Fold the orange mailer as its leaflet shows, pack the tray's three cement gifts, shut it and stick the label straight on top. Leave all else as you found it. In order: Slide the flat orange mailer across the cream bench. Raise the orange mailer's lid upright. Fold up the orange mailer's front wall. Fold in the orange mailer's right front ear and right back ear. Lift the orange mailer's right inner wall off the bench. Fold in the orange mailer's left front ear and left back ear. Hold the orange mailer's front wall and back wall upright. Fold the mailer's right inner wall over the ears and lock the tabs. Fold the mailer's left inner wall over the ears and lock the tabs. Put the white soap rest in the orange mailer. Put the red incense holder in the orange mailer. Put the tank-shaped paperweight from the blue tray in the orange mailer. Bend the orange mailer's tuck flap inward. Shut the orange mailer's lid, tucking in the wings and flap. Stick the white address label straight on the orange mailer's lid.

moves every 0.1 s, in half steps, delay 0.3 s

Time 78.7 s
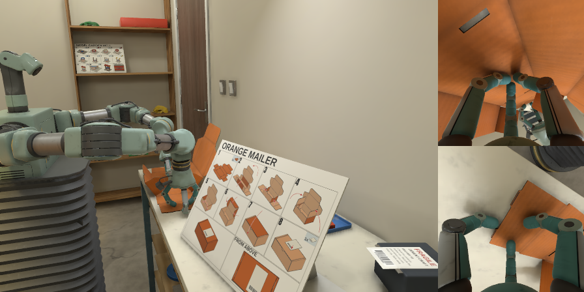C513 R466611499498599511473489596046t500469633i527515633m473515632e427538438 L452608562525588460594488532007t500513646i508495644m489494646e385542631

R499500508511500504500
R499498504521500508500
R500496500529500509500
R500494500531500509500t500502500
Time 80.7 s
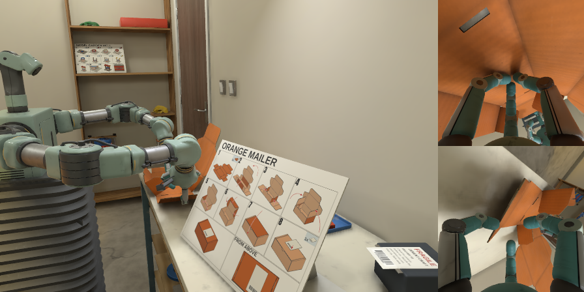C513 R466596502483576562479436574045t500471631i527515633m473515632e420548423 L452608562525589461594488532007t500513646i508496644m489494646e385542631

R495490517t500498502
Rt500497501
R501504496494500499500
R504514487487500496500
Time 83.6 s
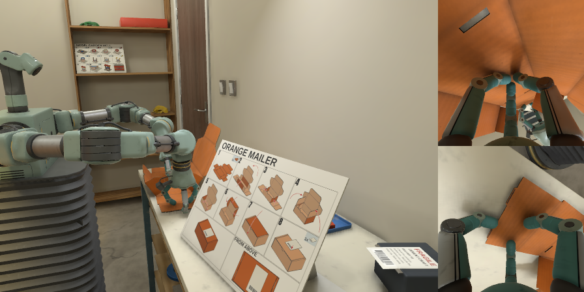C513 R466610501495598518473481594047t500468632i527516632m473515632e426541436 L452608562525588460594488532007t500513646i508496644m489494646e385543631

R499488504539500511500
R496488510531500509500t500503500
R495488517521500506500e495510491
R491484527511500504500t500504500
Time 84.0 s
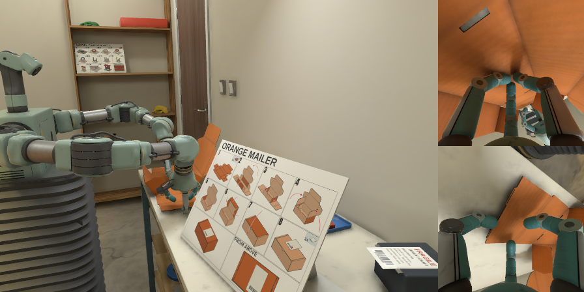C513 R466608501489591539475459588048t500467632i527516632m473515632e423546429 L452608562525588460594488532007t500513646i508496644m489494646e385543631

R488474536502500500500
R484462544499498496500t500507499
R481448550497498493500t500510499
R479440553502498490500t500513499
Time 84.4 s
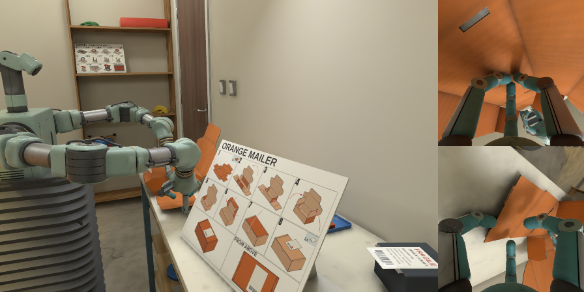C513 R466605502486585550477448582049t500465633i527516632m473515632e422548426 L452608562524589461594488532007t500513646i508496644m489494646e385542631

R475436561506498489500t500513500 Li536480510
R471436564510498490500t500510501
R475432561507500485500t500504501
R472434564499500484500t500501501 Lt500499500i525488509m501500500
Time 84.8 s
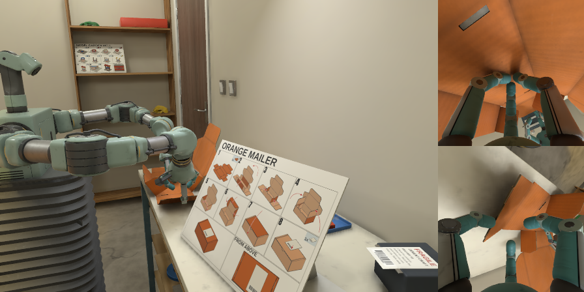C513 R464597506490587548475451584048t500467631i527516632m473515632e422543427 L452608562524589461594488532007t500513646i509496644m489494646e385542631

R470446578489502482500t500499500 Lt500496498i506498503m505503497
R470456588481504480500t500498499 Lt500493497i499502500m509505495
R471470596475506481500t500498499 Lt500492497i497503499
R471478596472506485500t500497500 Lt500492497i495504498m509505495
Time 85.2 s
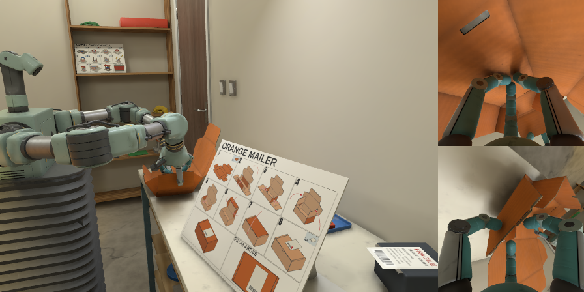C513 R460587517496586550470451582043t500475633i527516632m473515632e423538429 L452608562525588460594488532006t500513646i506495643m489494646e385543631

R474490593476504488500 Lt500492497i495504497m510505495
R475496585482504489500t500498501 L487528496499500506500t500494497m509504495
R480502568489502492500t500498501 Lt500494498i497502498m508503496
R484504548 Lt500495498i497502499m507502496
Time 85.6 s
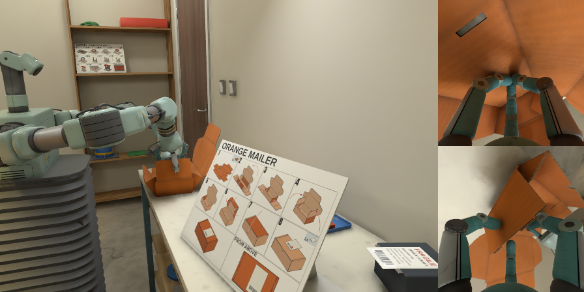C513 R456581532507592539468465588045t500471632i527516632m473515632e427529443 L453608562526588460594487533000t500509644i504497642m493497644e385543631

R491498515502500500500
R497494481506500501500
R502486452511498504500
R503482434513496504500 Li498501499
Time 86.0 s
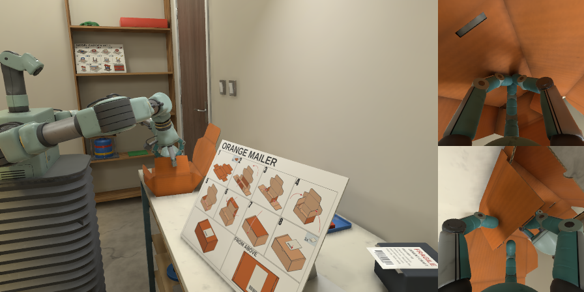C513 R452581544512594531468474591047t500468634i527516632m473515632e430524457 L453608562526588460594487533000t500510644i505498642m493498644e385543631

R507478424513496504500e480510415
R508472420511498506500t500501500
R514462421505500505500
R515456423499500504500 Li497501499
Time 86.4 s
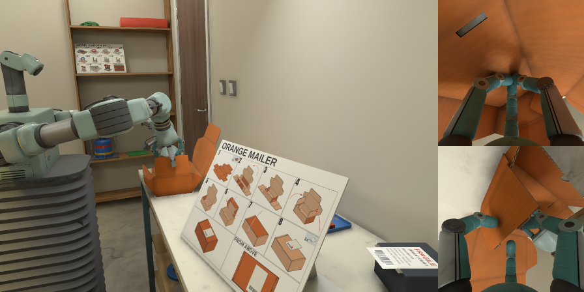C513 R452580539510593535468470590047t500468634i527516632m473515632e429526450 L453608562526588460594487533000t500510644i504498642m493498644e385543631

R518456434495500503500t500501499 Lt500494498
R513462447495500503500
R510474467t500500499
R505486485498500502500
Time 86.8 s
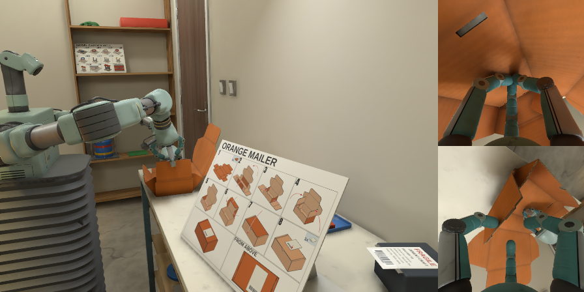C513 R454574525507592539468465588047t500468634i527516632m473515632e424525437 L453608562527588460593487533000t500510644i505498642m493498644e385543631

hold
hold
hold
R498500500
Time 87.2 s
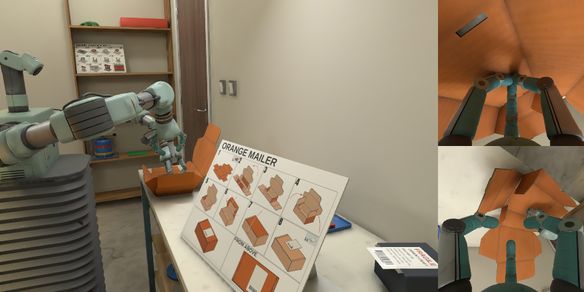C513 R456569518506592538468466589046t500469633i527516632m473515632e422523433 L453608562527588460593487533000t500510644i505498642m493498644e385543631

Rt500494505i505503506m495503506
Rt500481513i519511514m481511514
Rt500463515i529517515m471517515
Rt500462508i533519508m467519508
Rt500470501
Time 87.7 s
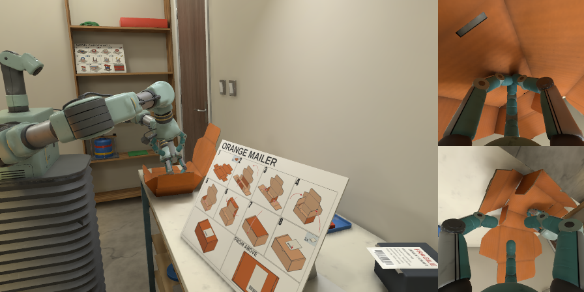C513 R456569518506593537469466589054t500465636i530518636m470517636e422523433 L453608562526588460594487533000t500510644i505498642m493498644e385543631

Rt500484497i516509498m484509498
hold
Rt500497499 Li498501499m506502496
Rt500499500
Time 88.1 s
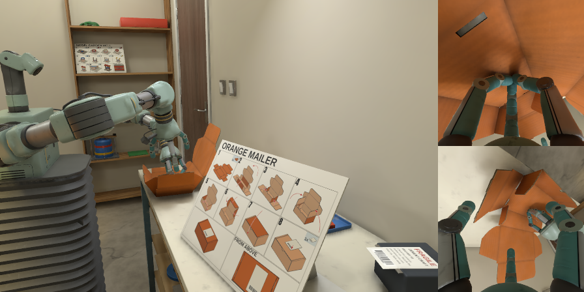C513 R456569518506593537469466589136t500422648i565538648m435537648e422523433 L453608562526588460594487533000t500510644i505498642m493498644e385543631

hold
R500498502t500506500i496497500m504498500 Li497502498m508503496
R497496508498498500500t500513500i489494500m511494500 L489520496t500493497i496502497m509503495
R493492515496494497500t500512500i490494500m511494500 L487512496i495502497
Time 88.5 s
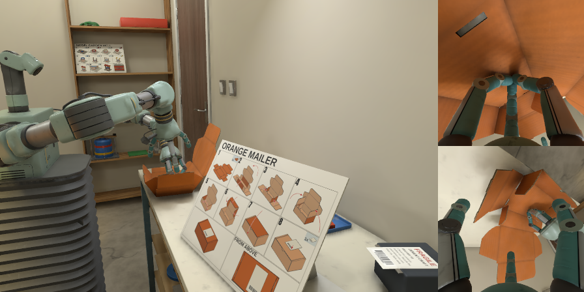C513 R456569518506593537469466589142t500418646i571541646m429541646e422523433 L453608562527588460594487533000t500510644i505498642m493498644e385543631

R489488527495490495500t500510500i490495500m510494500 L486498498m509503495
R486484534493488495500t500506500i490494500m510494500 L486484498t500492497
R483484538493486495500t500505500i490494500m510494500 L490468500
R484486536493486495500t500504500i491494500m510494500 L495454503t500494497
R486490534495488495500t500506500i490494500m510494500 L493446507498498502500t500504502i506497504m496496502
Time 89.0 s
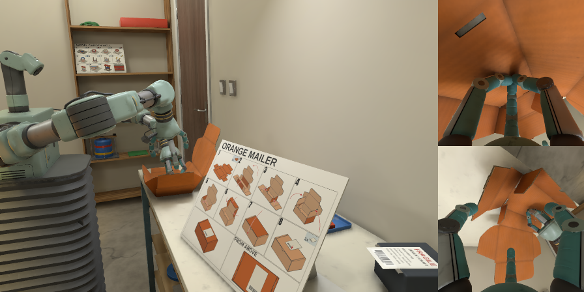C513 R456569520506593536466468588121t500432647i560535647m441534647e423522436 L452608562525588460594488533000t500509644i505498642m493498644e385543631

R488496532493488495500t500507500i490494500m510494500 L488442512495496503500
R490502533493486495500t500509500i490494500m510494500 L477428526488492508500m497497502
R492508535493486493500t500509500i490494500m510494500 L467416541481488513500
R492514537493484493500t500509500i490494500m511494500 L458412556477484516500
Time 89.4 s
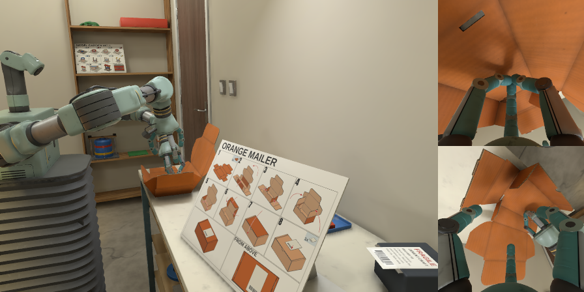C513 R454567526506594533458473587098t500438647i548528647m453527647e424519442 L451603562524588460594490533000t500509645i506496643m493497644e384539632

R493520539493484493500t500508500i489494500m511494500 L456418567475484516500
R495524540493484493500t500511500i489494500m511494500 L455436582475484516500
R497528538493484491500t500512500i489494500m511494500 L455450594475484516500
R498530536493484491500t500512500i489494500m511494500 L456464604473482516500
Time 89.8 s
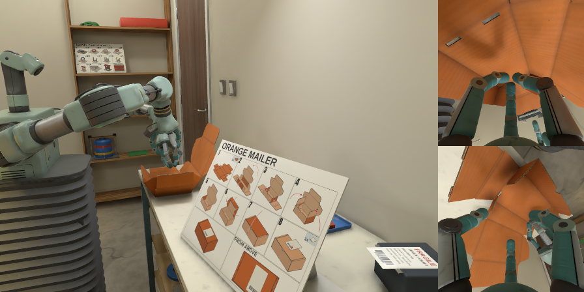C513 R453568532507595529450478584073t500449647i536521647m465520647e425517448 L447590568521586454592499539008t500512646i511494646m490494646e378535638

R498532534493484491500t500512500i489494500m511494500 L457472608473482514500
R498530532493484493500t500512500i489493500m511494500 L459484609473482514500
R498530532493484493500t500512500i493496500m505497500 L462496599473482516500
R499528530493486493500t500512500i494497499m505497499 L473522574473482516500
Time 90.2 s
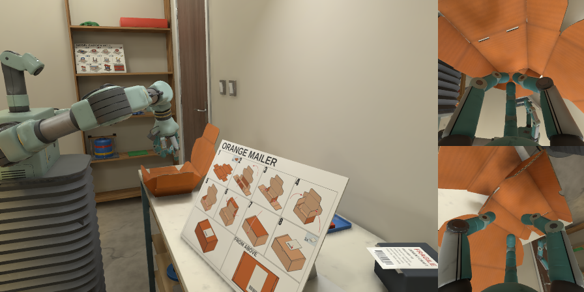C513 R452573538509596526442484580044t500463647i523514647m478513647e427518455 L439581583519580443587513547008t500512646i511494646m490494646e366536649

R499528530495486493500t500512500i496498499 L486544544474484512500
R500526524495488493500t500503498i494496497m506496497 L497562518478486510500
R499520520497490495500t500510495i483490491m517490491 L502562500483490507500
R498512510t500502499i499499499m501499499 L503544494489492504500
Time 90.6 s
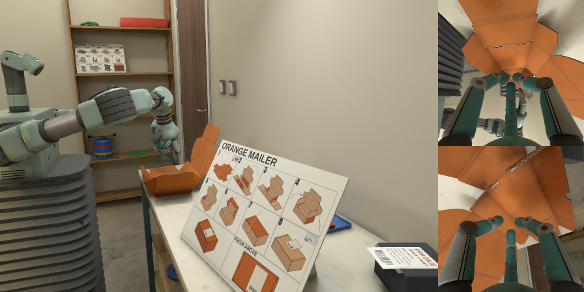C513 R452578544510597523434490574019t500478647i513508647m486508647e429519462 L433579599519572433580528553008t500512646i511494646m490494646e354541657

Rt500510497i491495495m508495495
Rt500515493i482492487m517492487
Rt500518490i478489483m521489483
Rt500494503i504504503m496504503
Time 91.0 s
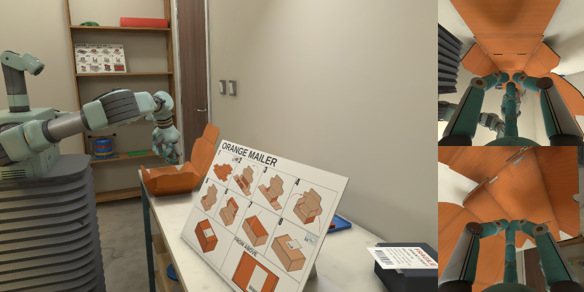C513 R453582548512597521429493571001t500488644i506502644m494502644e430521467 L433589602520565426575538554008t500512646i511494646m490494646e352549658

Rt500496502i502502502m498502502
Rt500496503i506504503m494504504
Rt500501500i500500499m500501500
R497496495t500506497i493496495m508496495 L499498494
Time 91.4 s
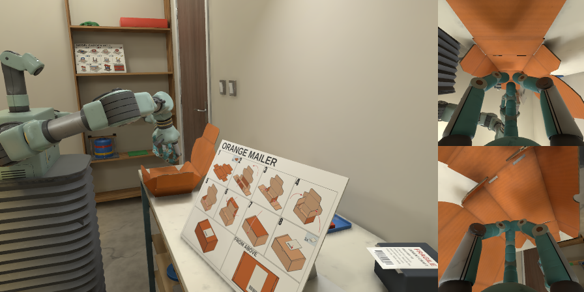C513 R452583548512597521429494570000t500491644i505502643m494502643e430521467 L433590601521564426574539555008t500512646i511494646m490494646e351549658

Rt500500501i502502501m498501501
Rm497502503
Ri504503503m496503503
hold
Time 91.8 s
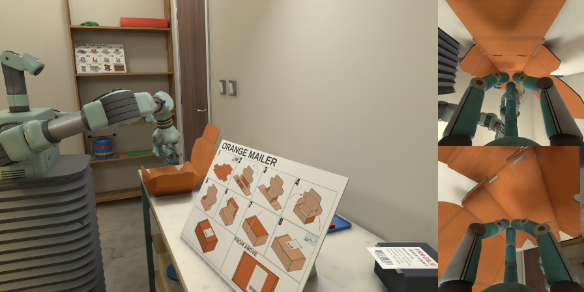C513 R452583548512597521429493570002t500490645i507503644m492504644e430521467 L434590601521564426574539555008t500512646i511494646m490494646e352549658

hold
L499496496t500503501i503498501m497499501
Lt500524506i520488506m480488506
Lt500558503i551470503m449471503
Lt500576491i565463493m429459489
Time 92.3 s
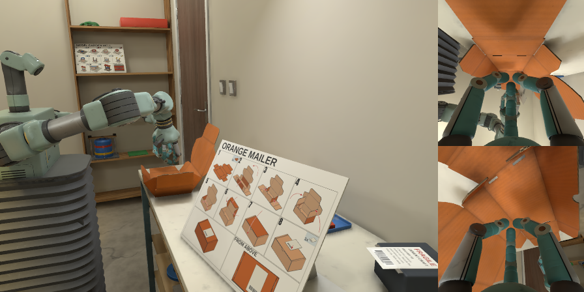C513 R452582548512597521429493570009t500488647i511506647m489506647e430521466 L434590601521564426574539555008t500512646i511494646m490494646e352549658

Lt500569478i561465481m436463477
Lt500542478i542476477m459476477
Lt500520485m481489485
hold
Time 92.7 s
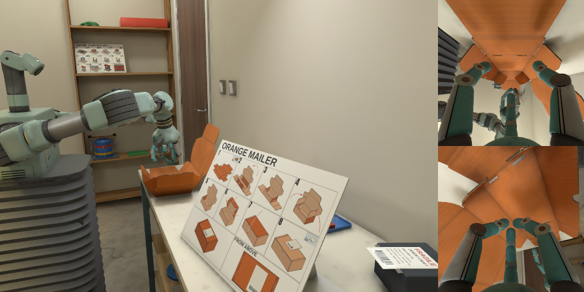C513 R452582548512597521429493570009t500488647i511506647m489506647e430521466 L434590601521564426574539555111t500566651i554469652m446468652e352549658

hold
Lt500501498
hold
R498502498 L496496497
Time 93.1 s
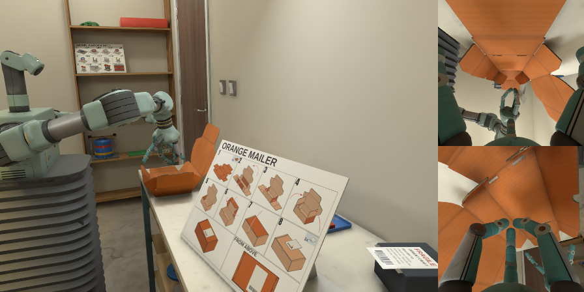C513 R452582548512597521429493570009t500488647i511506647m489506647e430521466 L434590601521564426574539555142t500608629i594446630m405445630e352549658

R497516495500498500500 L493492493
R497534495 L492494486498498498500
R495554495 L496508479496498497500e504504499
R494568497500498500500e510538504 L501526472494498497500
R494574497 L505536468
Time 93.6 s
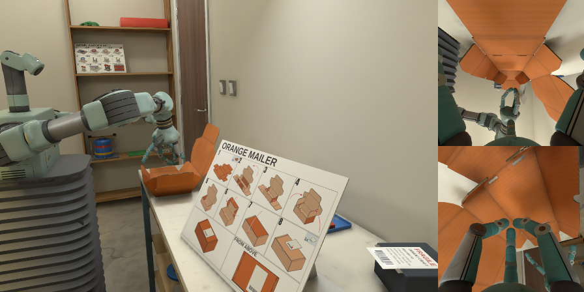C513 R452583548512597521429493570009t500488647i511506647m489506647e430521466 L433590601521564426574539555142t500609627i595445629m405445629e352549658

R494574497500498498500 L508536467
R494570497 L507532469498500500500
R495560495 L505526468
R497546495 L505520468
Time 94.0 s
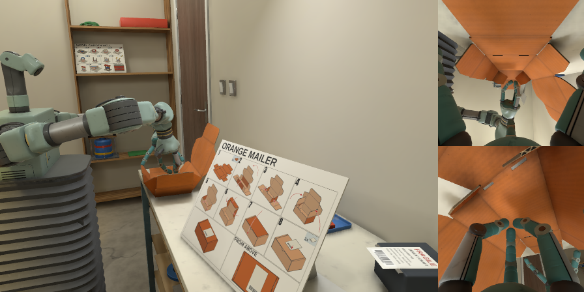C513 R452594548512597521428494570009t500488647i511506647m489506647e431527466 L433593597522562425574539554142t500609627i595445629m405445629e352551658

R498534498500498500500 L507512469
R496528497 L507506469
R498526500 L505502470
R498524498 L504500474
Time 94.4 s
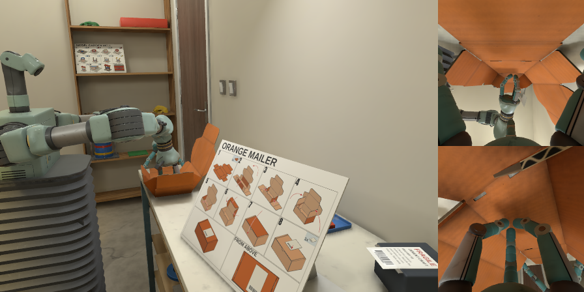C513 R451605547512597521428494569009t500488647i511506647m489506647e432533466 L435599592522561424574540554142t500609627i595445629m405445629e354554656

R498526498 L503500482
Ri502500501 L504500489
Ri503500502
Rt500498501i504500502
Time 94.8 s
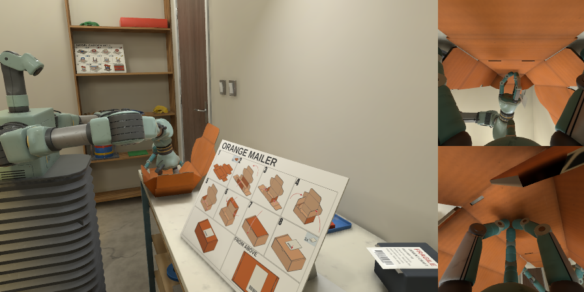C513 R451607547513597521427494568007t500489646i509506646m489506647e433535467 L436600587522561424574540554142t500609627i596445629m405445629e357554655

Rt500497502 L503498496i497500502
Ri505500503
Lm502502502
Rt500497503i506500504 Lm511506507
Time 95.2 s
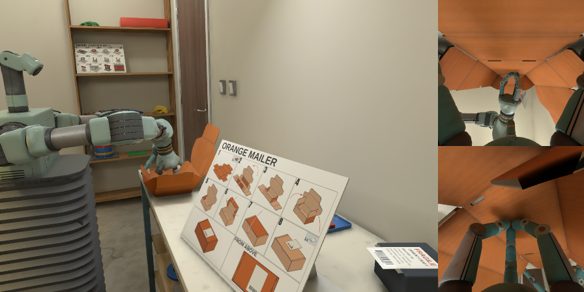C513 R452607547513597521427495569006t500489645i508506645m489506647e433535467 L436600586522562424574540554142t500609627i598445627m405445629e358555655

Rt500496503i507500504 Li499500501m511506508
L500496500m510506507
Ri508501504 L500496502m509506508
L499496504m511507508
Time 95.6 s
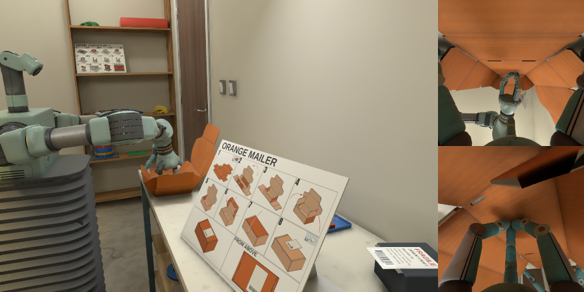C513 R452607547513597521427495569006t500489646i508506646m489506647e433535467 L436600587522562424574540554142t500609627i596445628m411448633e358555654

Rt500495503i509501504 L499496506m511506508
Ri510501504 L499496506m512506506
L499496506m510506503
Ri511501504 L499494504t500493505i491505508m510506504
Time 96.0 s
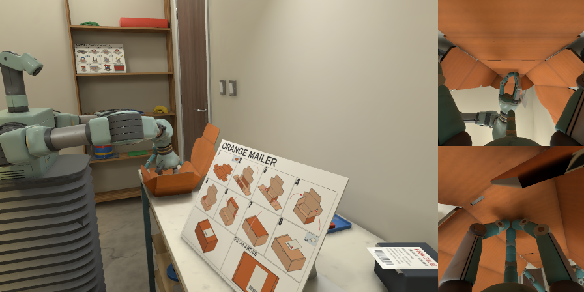C513 R452607547513597521427495569006t500489646i508506646m489506647e433535467 L436600587522561424574540554142t500609627i597445628m422456642e357555655

Rt500494503 L500492502t500482511i476514516m525514506
Ri512502504 L500490500t500495504i499501500m501500499
L500490498t500497502i497501502m509505501
Rt500494503i513502504 L503490494t500499500i499499500m506504500
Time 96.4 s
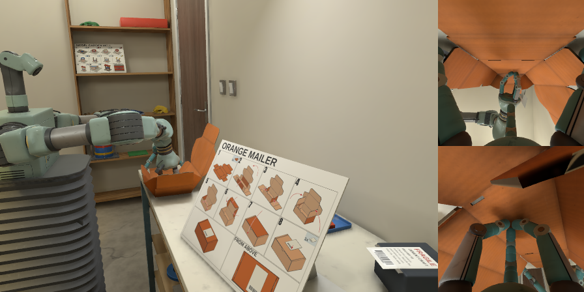C513 R452607547513597521427495569006t500489646i508506646m489506647e433535467 L436599588523561424574540554142t500606629i592447632m435463648e357555655

Ri513502505 L503488494t500492504i489505506m514508500
Rt500493504i514502505 L503484492t500492505i488506507m513507500
L504484490t500489507i485507507m512507498
Rt500492504 L505486483t500488508i485507507m511506498
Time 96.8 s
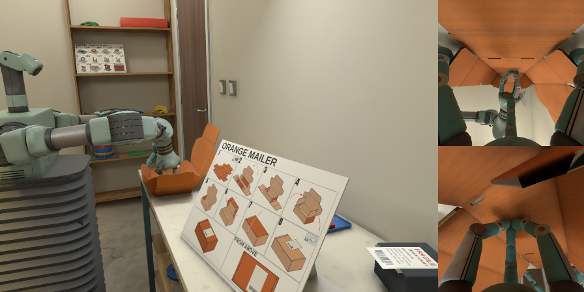C513 R452607547513597521427495569007t500489646i509506645m489506647e433535467 L436598588522561424574540554142t500599634i587451636m448470650e357554655

Ri514503506 L506490479t500484508i483509507m512507496
L506492475t500476511i476513510m517510494
L509494473t500473506i472516506m520512492
Rt500492504i515504506 L509496469i478512504m512507496
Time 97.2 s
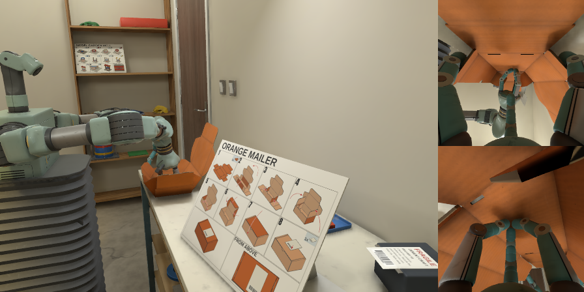C513 R452607548513597521427495569007t500489646i510505646m489506647e433535467 L437596587523561424574540554126t500587642i572459643m463478648e357553655

L511498461496500499500t500491499i491505500m500500501
Rt500492504i515505506 L511500457494500499500t500499498i500499498m493496504
L511502457494500499500t500508499i507495499m462478507
Rt500491504i516505506 L511508457494500499500t500509500i508494499m463479505
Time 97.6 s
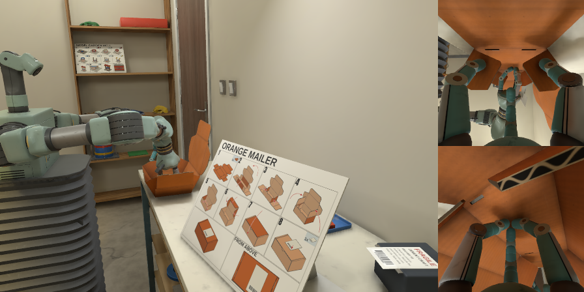C513 R452607548513597521427495568007t500488646i509505646m489506647e433535467 L438595583523561424574539554077t500561649i549472650m481489641e359552654

Ri516506506 L511514459494500499500t500508500i508494499m470483501
L510516463494500499500t500505500i507495499m486492498
Rt500491503i517506506 L510514467492500499500t500503499i505496499m493496498
Rt500490503 L508508475t500503499i504497499
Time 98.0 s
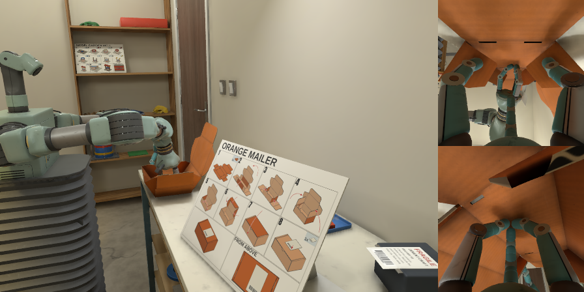C513 R452607548513597521427495568007t500488647i510505646m489506647e433535467 L440595577523559423574540553113t500569648i556469649m448470650e362554652

Ri517507506 L505504483i503498499m497498499
L499500496
Rt500491504i518508507 L494496511i502498499
Ri518509507 L491494531502500500500t500501500
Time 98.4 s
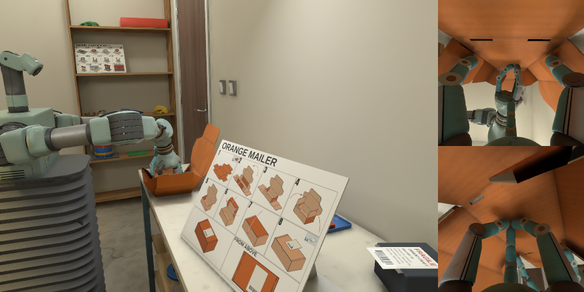C513 R451607548513597521427495568007t500488646i510504646m489506647e433535467 L441597572524556421575542552127t500572647i561465648m438464648e364557650

L486492546504500501500
L484494556
Ri519510508 L482496560504500501500i502499500m499499500
Rt500491505 L482500556500500500500
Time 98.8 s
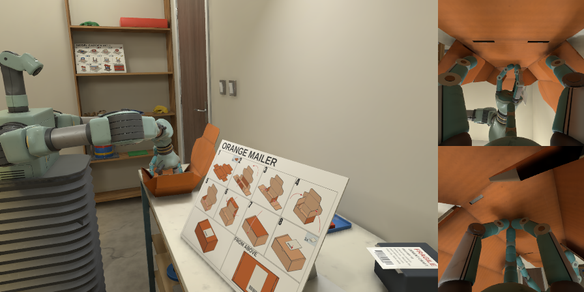C513 R451607548513597522427495568008t500488646i510504645m489506647e433535467 L440597575524556421575542552129t500573647i562464647m437463647e363557651

Ri519511508 L483502550496500499500t500502499i502499499m498499499
Ri520511508 L488506536488500498500
Ri520511507 L493504519489500496500
Ri520511507 Li501500500
